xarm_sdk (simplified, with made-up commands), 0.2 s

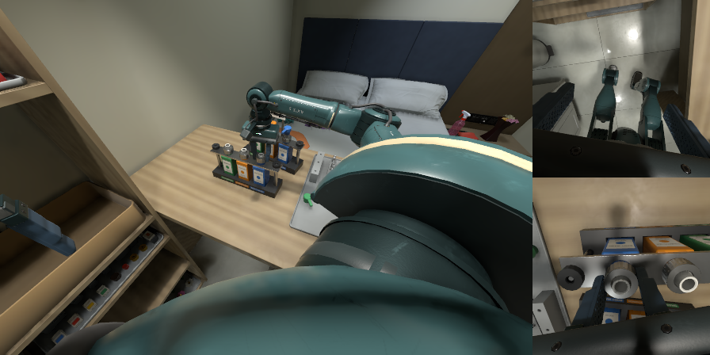R 453 -399 152, 0 1 -100, 86 51 0, 37. L 334 113 331, 0 0 -100, 0 -100 0, 110. Base. Head -45 45. Camera 86 -57 546, 50 -50 -71, -71 -71 0
right.set_servo_cartesian([452.9, -399.3, 152.2, 179.7, -0.3, 120.8])
right.set_gripper_position(283)
left.set_servo_cartesian([333.5, 112.7, 330.6, 179.9, -0.1, 0.0])
left.set_gripper_position(850)
base.move(0.0, 0.0, 0.0)
head.move(-45.1, 44.9)

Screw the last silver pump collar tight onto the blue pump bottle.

right.set_servo_cartesian([452.4, -400.0, 149.3, 180.0, -0.8, 93.3])
right.set_gripper_position(255)
left.set_servo_cartesian([334.4, 112.1, 330.8, 179.9, -0.1, 0.0])
base.move(0.1, -0.1, 0.0)
head.move(-44.9, 44.9)
